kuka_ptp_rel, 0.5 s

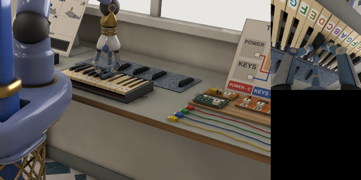R joints -16 28 -43 129 34 34 -128, 382 -131 58, -1 -1 -100, 25 97 -1, 29, tips 0 -17 146, 22 13 147, -22 13 147. Torso joints 515. Base. Camera -1140 -750 611, 89 29 -35, 33 -94 5

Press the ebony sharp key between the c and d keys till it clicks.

PTP_REL {A1 3.63, A2 -0.64, A3 2.12, A4 -0.25, A5 2.00, A6 1.27, A7 -3.31}
GRIP(28.9)
SET_thumb({thumb_x 0.0, thumb_y -0.8, thumb_z 1.3})
